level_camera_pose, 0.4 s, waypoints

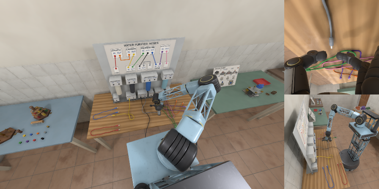R 226 1043 602, 28 96 0, 19 -6 98, 24, tips 0 -24 158, 30 125 157, 0 22 160, -30 125 157. Base. Head -16 50. Camera 1893, 0 77 64, 100 0 0
R557761401528596500519494598024t500500500i500500500m500500500r500500500 B500500500 E500500

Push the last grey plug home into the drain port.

R555763402529596501519494598024i500499500r500499500
